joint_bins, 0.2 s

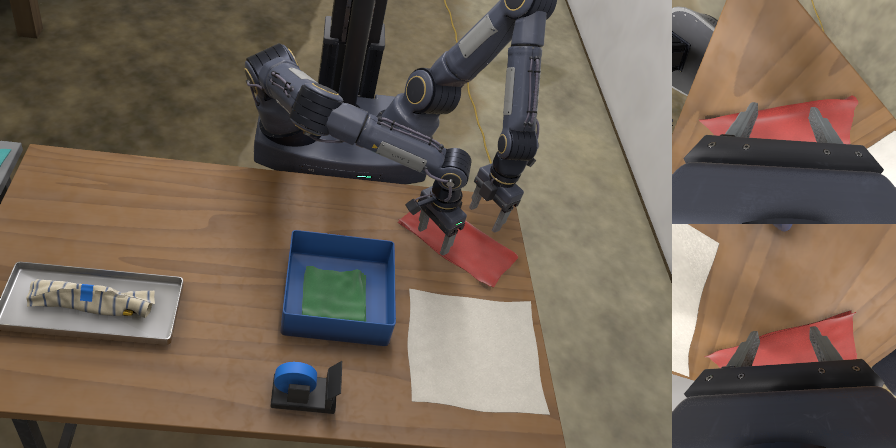R joints -27 76 46 65 -57 76 -48, 411 220 47, -3 4 -100, -81 -58 0, 73. L joints 28 10 1 124 -24 38 -65, 319 353 47, 3 -5 -100, 82 58 0, 74. Torso joints 415. Base. Camera 1533 -121 1248, -68 7 -73, -3 99 12

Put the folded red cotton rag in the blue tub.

121 136 128 115 126 132 109 165 121 130 126 134 124 120 156 170 128 128 128 128
